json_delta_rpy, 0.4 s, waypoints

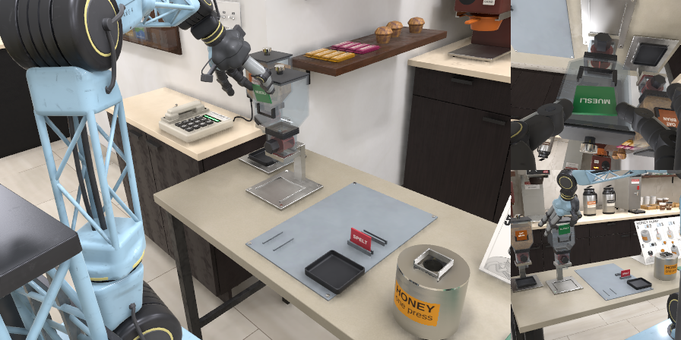R 657 193 347, 58 -16 -80, 16 98 -8, 53, tips 0 -41 176, 30 95 176, 0 35 178, -30 104 173. Base. Camera -205 -549 697, 66 59 -47, 64 -77 -6

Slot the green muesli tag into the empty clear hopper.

{"arm": {"position": {"x": 6.2, "y": -2.3, "z": -7.6}, "grip": 0.25, "thumb": {"thumb_x": 0.0, "thumb_y": 10.4, "thumb_z": -1.9}, "index": {"index_x": 0.0, "index_y": -0.4, "index_z": 0.2}, "middle": {"middle_x": 0.0, "middle_y": -15.1, "middle_z": -3.2}, "ring": {"ring_x": 0.0, "ring_y": 3.9, "ring_z": -2.7}}, "base": {"forward": 0.1, "left": 0.0, "turn_left": 0.0}}
